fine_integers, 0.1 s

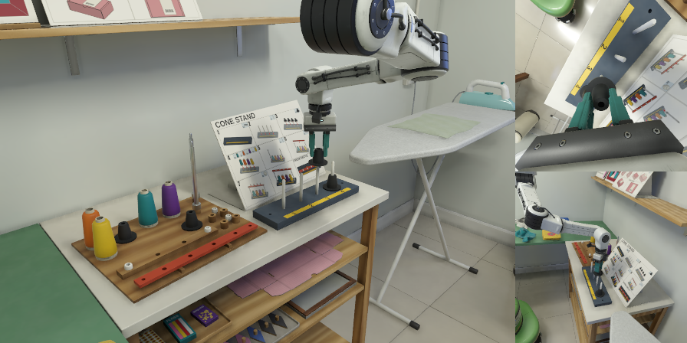R 520 -523 972, 0 0 -100, 93 37 0, 30. Base. Camera 176 641 1396, 40 -84 -38, -91 -42 -2
52022,-52250,97217,-17572,-26003,43,3013,0,0,0

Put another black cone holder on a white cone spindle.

52023,-52262,95730,-17570,-26004,42,2534,6,1,1
